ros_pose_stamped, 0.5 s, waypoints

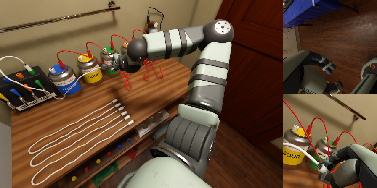R 511 -340 218, 49 12 -87, 70 -65 30, 10, tips 12 26 104, 20 48 106, 6 49 105, -8 36 46. L 127 450 243, -6 -59 -81, 76 -56 35, 27, tips 13 -20 104, 20 -59 105, 5 -59 106, -8 -34 55. Base. Head -51 50. Camera 101 -60 584, 41 -50 -77, -77 -64 0
right_pose: {position: {x: 0.5108, y: -0.3395, z: 0.2176}, orientation: {x: 0.871, y: 0.417, z: 0.254, w: 0.051}}
right_gripper: {position: 0.0101}
right_thumb: {thumb_x: 0.0119, thumb_y: 0.0256, thumb_z: 0.1042}
right_index: {index_x: 0.0204, index_y: 0.0476, index_z: 0.1058}
right_middle: {middle_x: 0.0059, middle_y: 0.0491, middle_z: 0.1050}
right_ring: {ring_x: -0.0083, ring_y: 0.0363, ring_z: 0.0464}
left_pose: {position: {x: 0.1271, y: 0.4504, z: 0.2433}, orientation: {x: 0.868, y: 0.388, z: -0.154, w: 0.269}}
left_gripper: {position: 0.0268}
left_thumb: {thumb_x: 0.0128, thumb_y: -0.0197, thumb_z: 0.1039}
left_index: {index_x: 0.0198, index_y: -0.0590, index_z: 0.1051}
left_middle: {middle_x: 0.0051, middle_y: -0.0592, middle_z: 0.1057}
left_ring: {ring_x: -0.0081, ring_y: -0.0338, ring_z: 0.0554}
base: {forward: 0.0000, left: 0.0000, turn_left: 0.000}
head: {pan: -0.882, tilt: 0.872}

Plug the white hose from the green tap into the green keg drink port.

right_pose: {position: {x: 0.5273, y: -0.3524, z: 0.2910}, orientation: {x: 0.872, y: 0.256, z: 0.413, w: 0.070}}
right_gripper: {position: 0.0000}
right_thumb: {thumb_x: 0.0157, thumb_y: 0.0485, thumb_z: 0.0952}
right_index: {index_x: 0.0174, index_y: 0.0344, index_z: 0.1001}
right_middle: {middle_x: 0.0048, middle_y: 0.0392, middle_z: 0.1002}
right_ring: {ring_x: -0.0083, ring_y: 0.0363, ring_z: 0.0463}
left_pose: {position: {x: 0.1272, y: 0.4507, z: 0.2431}, orientation: {x: 0.868, y: 0.388, z: -0.155, w: 0.269}}
left_gripper: {position: 0.0270}
left_thumb: {thumb_x: 0.0122, thumb_y: -0.0187, thumb_z: 0.1037}
left_index: {index_x: 0.0198, index_y: -0.0589, index_z: 0.1052}
left_middle: {middle_x: 0.0056, middle_y: -0.0599, middle_z: 0.1050}
left_ring: {ring_x: -0.0081, ring_y: -0.0338, ring_z: 0.0555}
base: {forward: 0.0000, left: -0.0001, turn_left: 0.000}
